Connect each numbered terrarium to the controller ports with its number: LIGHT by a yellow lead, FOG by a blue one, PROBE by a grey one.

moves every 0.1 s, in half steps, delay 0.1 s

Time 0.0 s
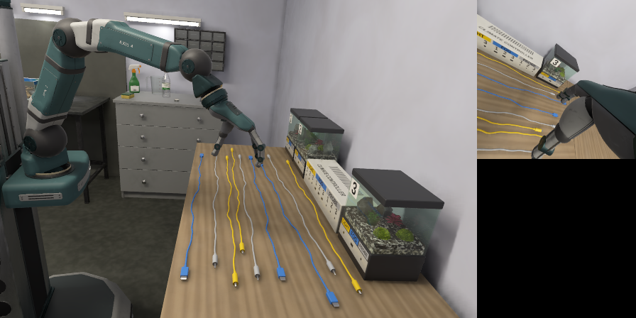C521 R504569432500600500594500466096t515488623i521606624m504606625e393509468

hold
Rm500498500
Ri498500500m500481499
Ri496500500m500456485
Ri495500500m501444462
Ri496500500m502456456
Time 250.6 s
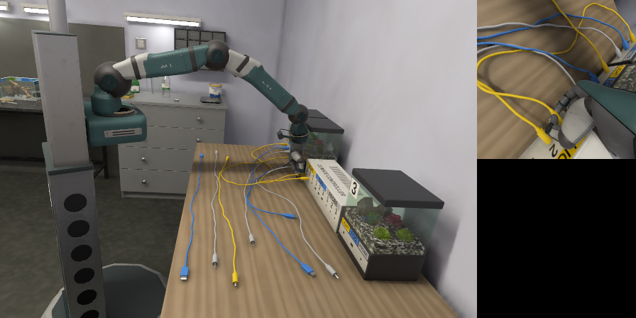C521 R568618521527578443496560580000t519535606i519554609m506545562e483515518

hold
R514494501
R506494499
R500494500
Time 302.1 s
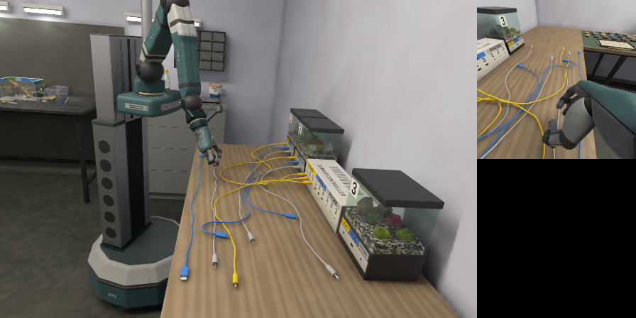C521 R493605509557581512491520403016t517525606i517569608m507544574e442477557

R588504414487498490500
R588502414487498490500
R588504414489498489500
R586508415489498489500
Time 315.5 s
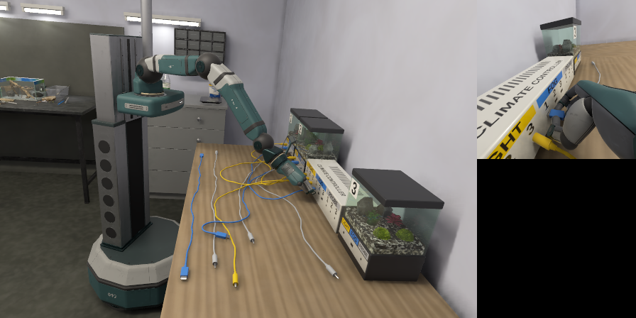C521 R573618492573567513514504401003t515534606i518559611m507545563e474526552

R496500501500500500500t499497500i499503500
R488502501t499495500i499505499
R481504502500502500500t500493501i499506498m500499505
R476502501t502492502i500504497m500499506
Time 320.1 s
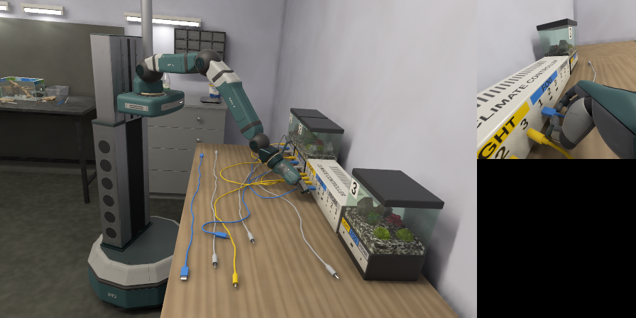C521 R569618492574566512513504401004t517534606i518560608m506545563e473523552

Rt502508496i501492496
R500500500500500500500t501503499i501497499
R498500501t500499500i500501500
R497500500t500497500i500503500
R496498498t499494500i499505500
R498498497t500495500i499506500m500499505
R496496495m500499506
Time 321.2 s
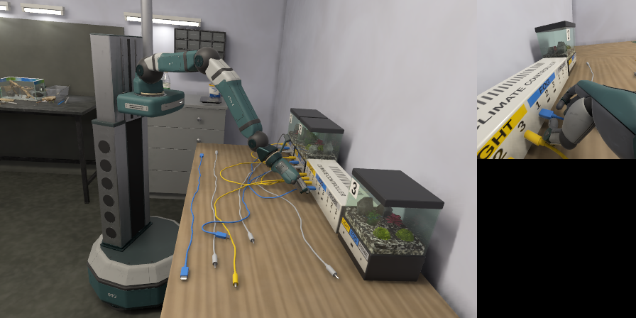C521 R567616491574566512512504401013t517528607i517567608m506544569e472521552

R453460478500506500500
R440464458498510501500
R430476436498512501500
R421488417500516503500
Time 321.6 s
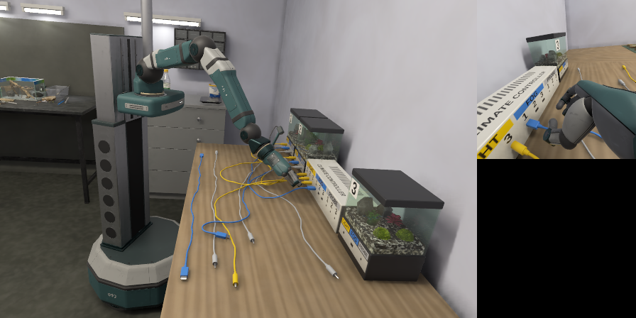C521 R558608487574567508508503400013t517527607i518567608m506543574e468511550

R414496412500518503500
R407498413498518501500
R402498416498518501500
R401498418498518501500
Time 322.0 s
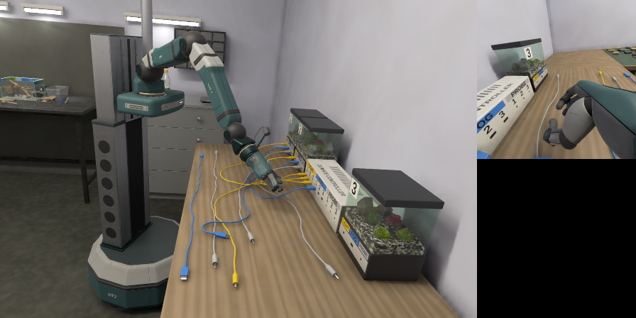C521 R540607468574568498495502400013t517527607i518567608m506543574e460509543

R399500419498518501500
R397506420500518503500
R399516422500518503500
R403528424497516502500
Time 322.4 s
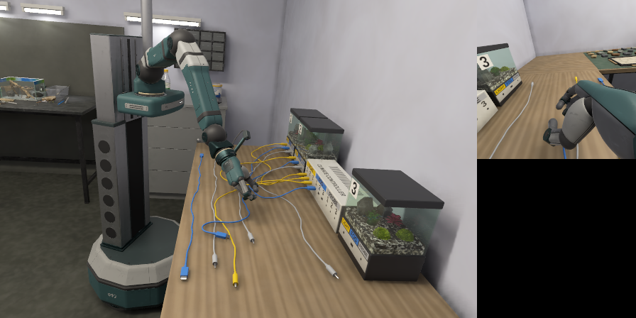C521 R519607451572568488482502402013t517527607i518567608m506543574e451509536

R408538427498516501500
R416542434500514503500
R436534451500510503500
R458522469498508501500
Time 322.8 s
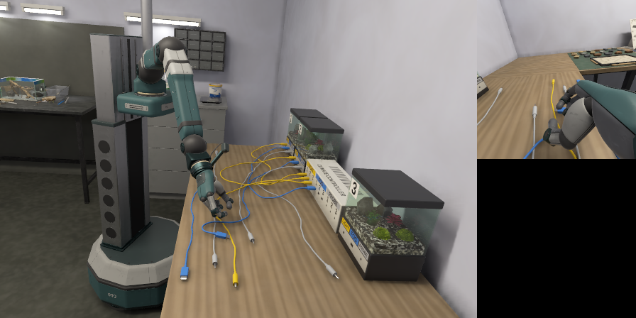C521 R500614435569569479471500404013t517527607i518567608m506543574e443516529

R478510484
R489504493
hold
hold
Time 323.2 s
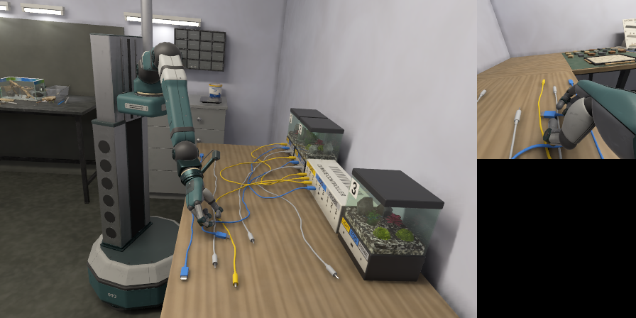C521 R495617431568570477467500405013t517527607i518567608m506543574e441520527

hold
R505506486t500498500i500502500
R511514471
R512522470
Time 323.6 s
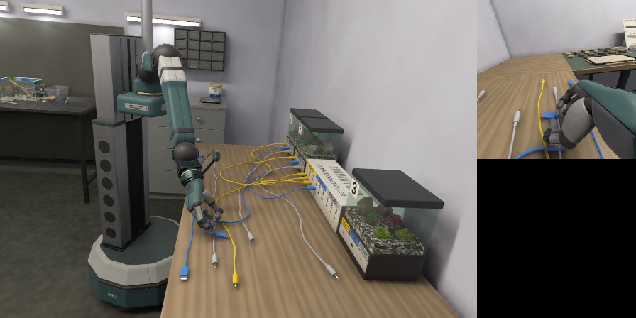C521 R495618429568570476467500405014t517527607i518567608m506543574e441521526

R509524475
R505524486
R501522494
R499518498
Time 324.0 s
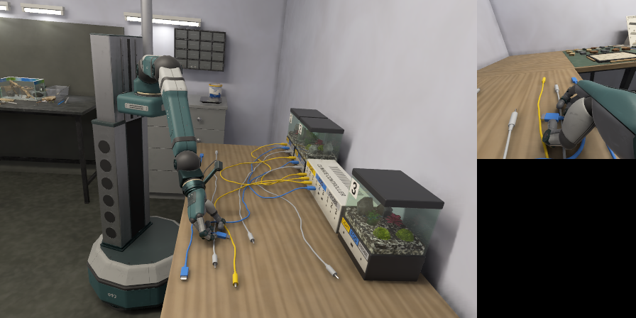C521 R497623425568570477467500405015t517526607i518569608m506543574e441530525

R498514501
Ri499500500
R500510500
hold
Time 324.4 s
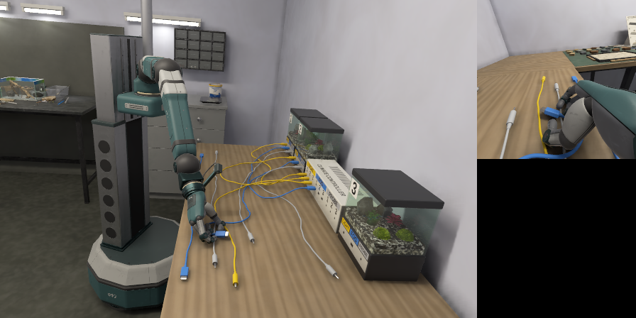C521 R497625424568569476468499405015t517526607i518568607m506543574e441532525

R500510503
hold
Rm500501500
Rt500505499i499497501
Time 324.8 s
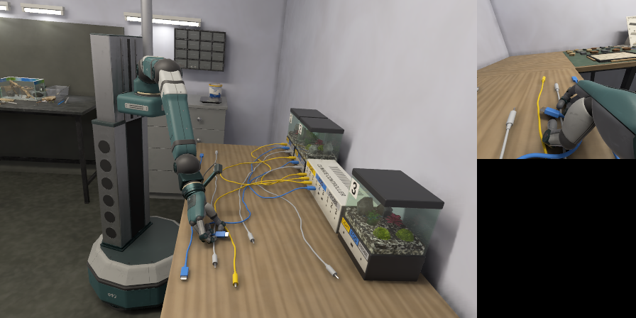C521 R497625424568569476468499405015t517525607i518567607m506543574e441533525

Ri500496501
Rm500500501
Rt500503500i499501500
Ri499502500
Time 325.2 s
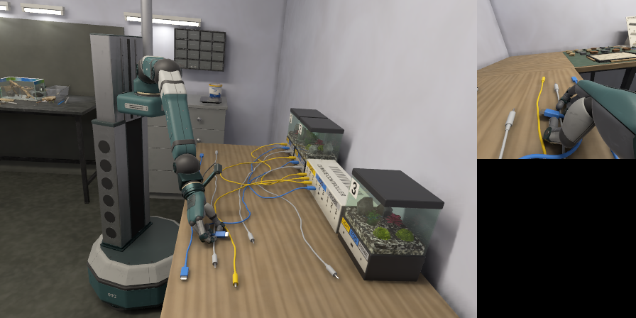C521 R497624424568569476467499405010t518530606i518566608m506544574e441533525

Rt500499499i500498499
Rt500506497i501490497m500500498
Rt502515492i503482491m500500497
Rt502520490i504478488m500500497
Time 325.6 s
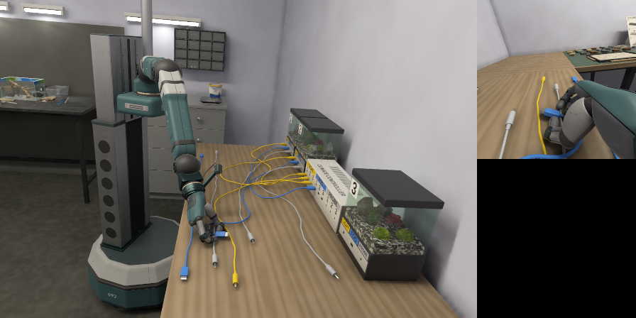C521 R497625424568569476467499405007t518532605i518564606m506544573e441533525

Rt502518491i503482491m500500497
Rt502519490m500500497
Ri503482491m500500497
Rt503520488i503480489m500500497
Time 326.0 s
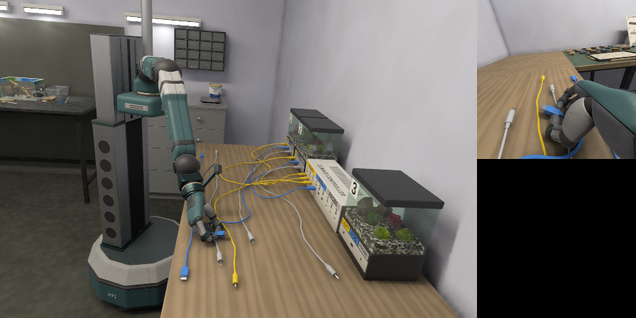C521 R497625424568570476467499405002t518535605i520560605m506544569e441533525

Rt503521487i503479488m500500497
hold
Ri504479487m500500497
hold
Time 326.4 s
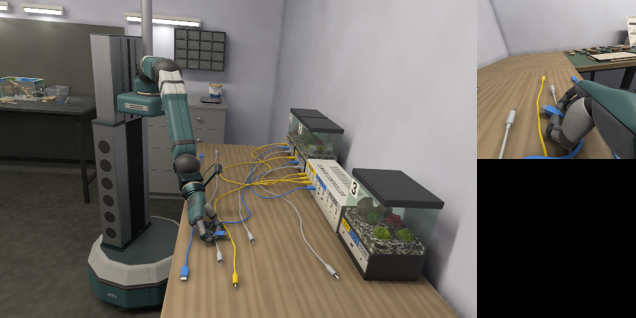C521 R497625424568569476467499405002t518535605i518560606m506544566e441533525

hold
Rt503522486i504478487m500501498
hold
hold
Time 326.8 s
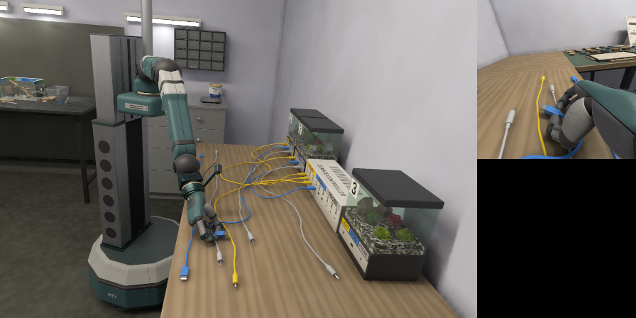C521 R497625424568570476467499405002t518535605i519560606m506544563e441533525

R504500502
R504490502
R513472510502498499500
R527454522502496499500i505477485
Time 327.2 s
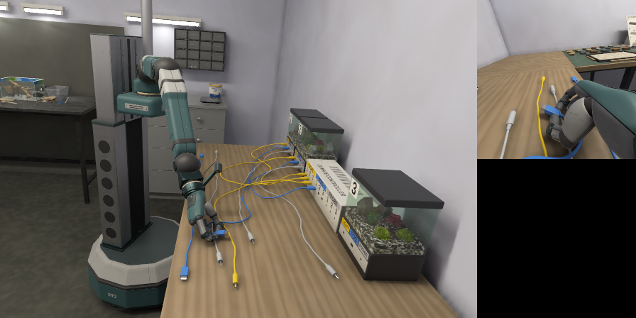C521 R497623424568570476467500405002t518535606i518560607m506545563e441531525

R548442539503492500500
R563438552503488500500
R575438561503486500500
R580442564503486500500
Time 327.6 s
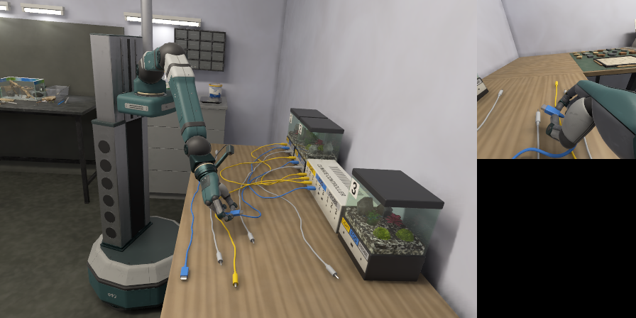C521 R508611433569570482473501404002t518535606i518560608m506545563e445520529

R586456568503484500500
R589472573503484500500
R593488574503484500500
R594496576503482500500
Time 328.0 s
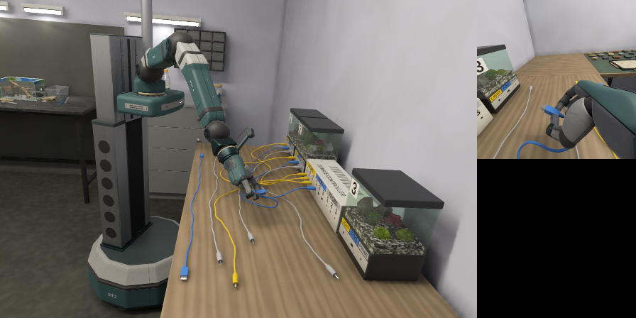C521 R525603448570570491485503401002t518535606i518560608m506545563e451510536

R594504576504482502500
R594508576503484500500
R592522573503484500500
R588538571503484500500
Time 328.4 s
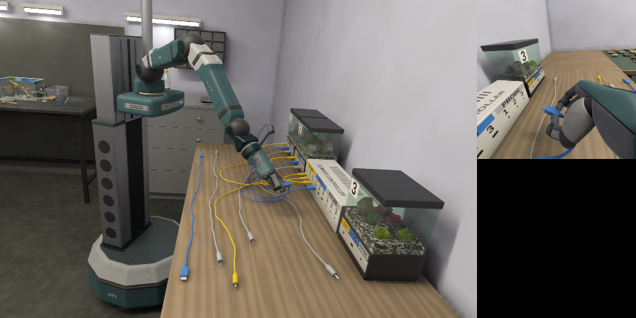C521 R545604465570571501497505400002t518535606i518560608m506545563e460511542

R582548566503486500500
R576552562503486500500
R561542549501490502500
R540528535500492500500
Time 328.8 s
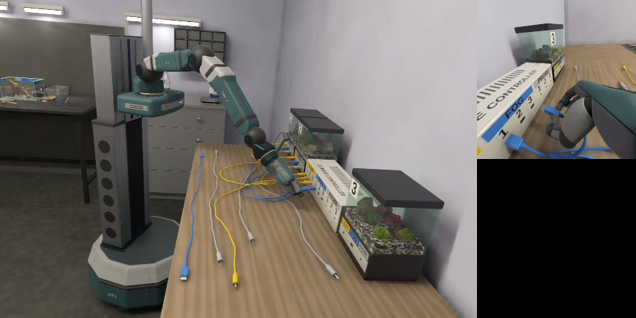C521 R562614479569572510507507400002t518535606i518560608m506545563e468520547

R522514518
R509506508
hold
R500500500
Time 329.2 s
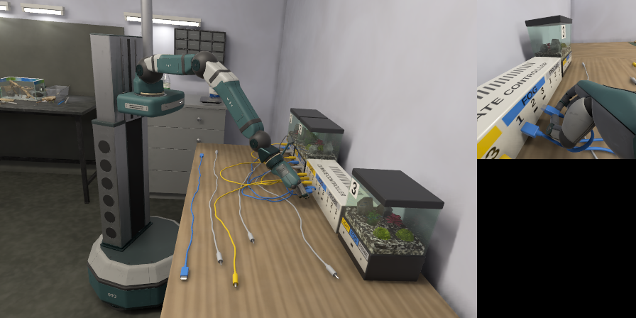C521 R566617482569572512510507401002t518535606i518560608m506545563e471525549

hold
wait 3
R503504500494496502500
R506510501488490504500
R507512499484488505500
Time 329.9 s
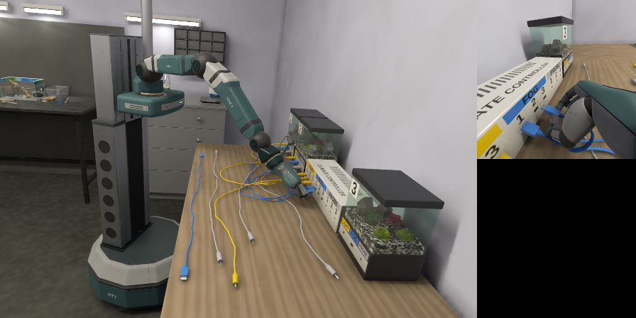C521 R566618482568572511512504401002t518535606i518560608m506545563e471526549

R509512498484488505500
R507508499
hold
hold
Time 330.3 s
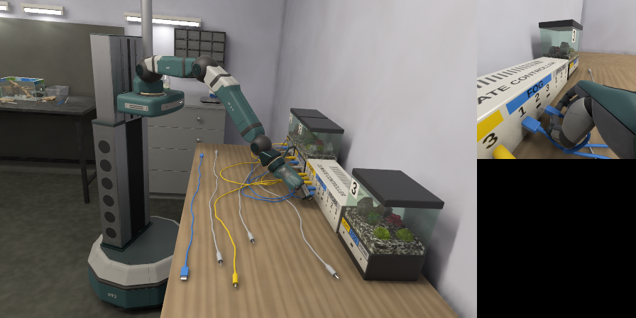C521 R567620482565575509519496402002t518535606i518560608m506545563e472529549

hold
hold
hold
hold
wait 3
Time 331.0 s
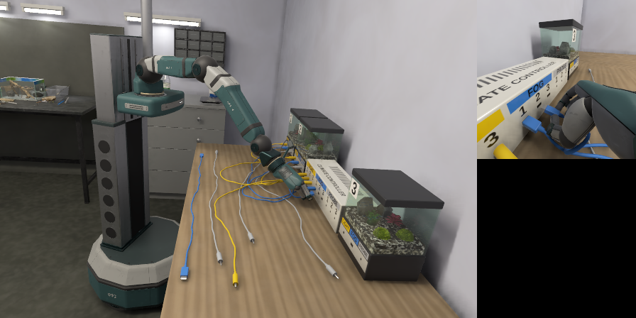C521 R568620482565575509519496402002t517535606i518560608m506545563e472529549

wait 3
R502500499
R504500499503502500500
R506500498504502499500
R509498498
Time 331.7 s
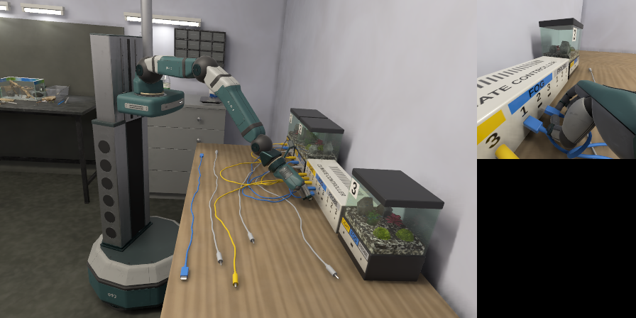C521 R568620482565575510518498402002t517535606i518560608m506545563e472529549

R510498497t504523485
R513500497
R510500497
R508502497500500500500
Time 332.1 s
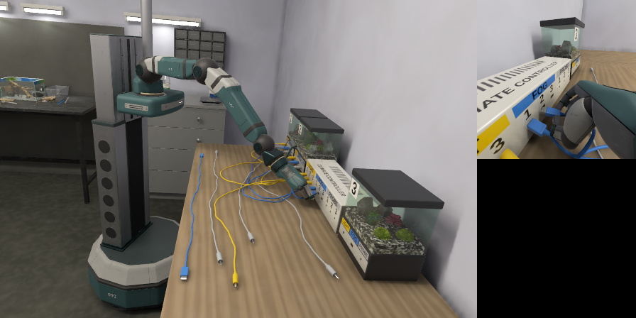C521 R570619482566575511518498402001t513537605i518560608m506545563e472531549

hold
R502500496
hold
hold
R495500496
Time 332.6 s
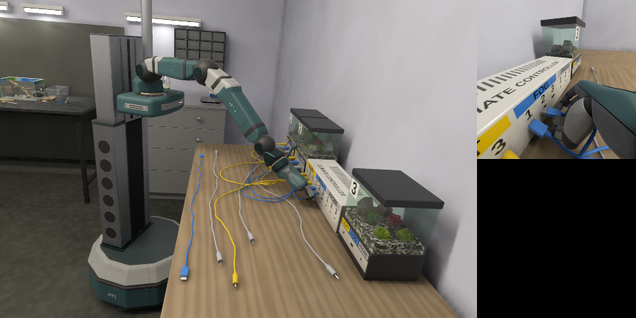C521 R571620483565575511518498402000t513537604i518560608m506545563e473532549

R490500497500502500500
R486500495
R484500495
hold
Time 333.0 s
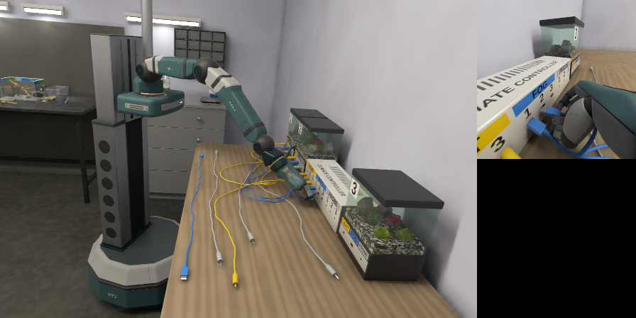C521 R569620483565575511518499402001t514537605i518560608m506545563e472530549

R495498496
hold
hold
R497496500504504499500
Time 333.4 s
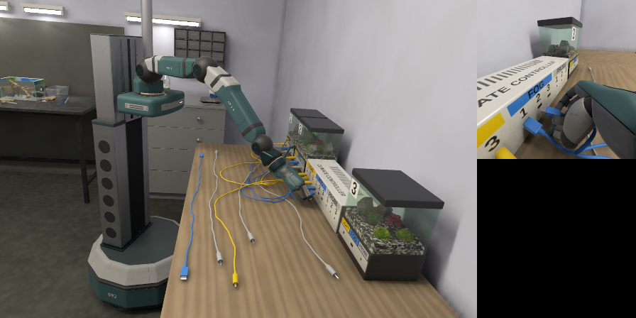C521 R568620482565575510517498402001t514537605i518560608m506545563e472529549

R497492502510506497500
R495490504512508496500
R497492502509508495500
R498496501506504498500
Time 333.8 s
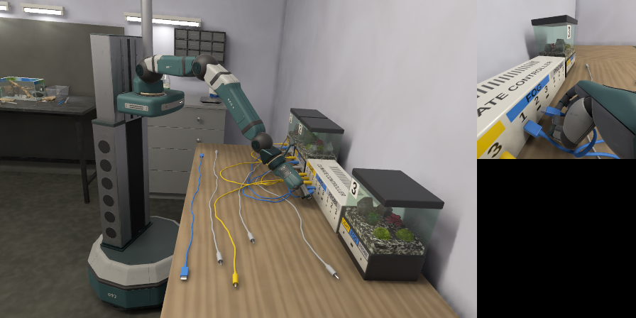C521 R567618483568573512513505401001t514537605i518560608m506545563e472527549

hold
hold
R502506499516510501500
R503512498528518501500
